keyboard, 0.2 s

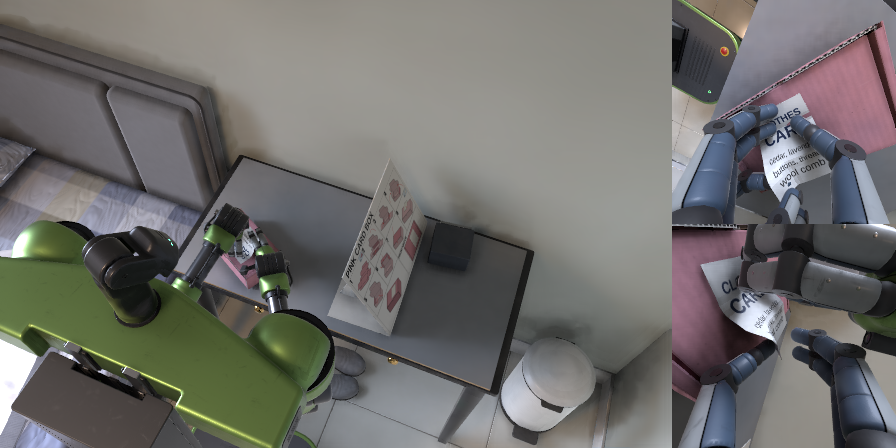R -218 1514 939, -36 35 87, -27 -93 26, 17, tips 0 -18 146, 12 16 147, -12 16 146. L -284 1543 927, -6 100 -6, -7 6 100, 14, tips 0 16 145, 12 -15 147, -12 -15 147. Base. Camera 1633, 1 84 55, 100 -1 0

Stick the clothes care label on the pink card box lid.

R> f1 w1 x1
